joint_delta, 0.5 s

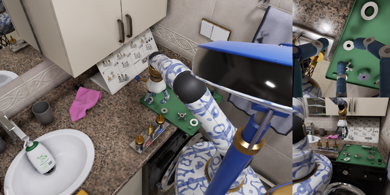R joints -61 35 -51 103 31 58 62, 475 173 115, -1 -1 -100, 43 -90 0, 49, tips 0 -32 147, 28 16 146, -28 17 147. Torso joints 570. Base. Camera -260 428 1071, 61 -17 -77, -26 -97 1

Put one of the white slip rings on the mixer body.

R662564655379459486089501t500500500i500500500m501499500
